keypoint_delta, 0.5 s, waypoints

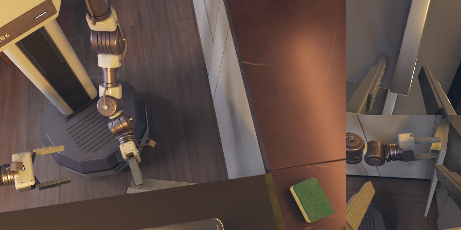R -374 991 225, 90 35 28, 35 -17 -92, 104. L -137 1057 167, 34 0 -94, 0 -100 0, 52. Camera 1759, -3 93 36, 100 3 0

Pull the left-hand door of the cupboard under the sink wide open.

R500500500500500500500500500 L501500497500533500500467500
